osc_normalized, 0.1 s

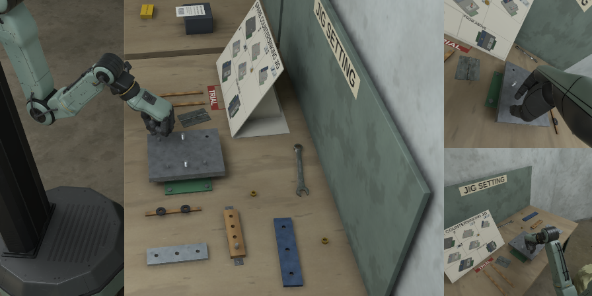R 487 -89 87, 0 0 -100, 99 -14 0, 8, tips 19 37 149, 21 75 150, 8 53 89, -13 48 79. Base. Camera 776 -1307 1223, -6 71 -70, 100 8 0

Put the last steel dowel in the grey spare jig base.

[0.067, 0.095, 0.043, 0.000, -0.003, 0.082, 0.87, 0.000, 0.000, 0.000, 0.001, 0.006, 0.000, 0.000, 0.000, 0.000, 0.000, 0.000, 0.000, 0.000, 0.000, 0.000]
